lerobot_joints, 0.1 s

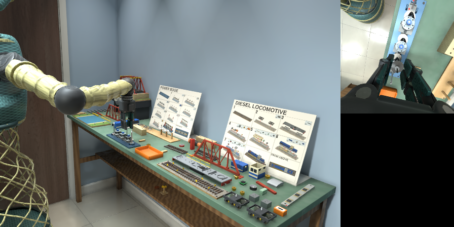R joints 144 102 33 120 80 92 128, 493 -577 106, -1 1 -100, 97 -25 -1, 28. Torso joints 675. Base. Camera -559 -1681 529, 78 59 -22, 61 -79 3
{"j1.pos": 143.7, "j2.pos": 102.3, "j3.pos": 33.0, "j4.pos": 120.4, "j5.pos": 80.0, "j6.pos": 92.1, "j7.pos": 127.9, "grip.pos": 25, "t1.pos": 674.9, "forward.pos": 0.0, "left.pos": 0.0, "turn_left.pos": 0.0}

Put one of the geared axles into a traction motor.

{"j1.pos": 143.5, "j2.pos": 102.2, "j3.pos": 32.7, "j4.pos": 120.3, "j5.pos": 79.8, "j6.pos": 91.6, "j7.pos": 128.0, "grip.pos": 18, "t1.pos": 675.0, "forward.pos": 0.0, "left.pos": 0.0, "turn_left.pos": 0.0}
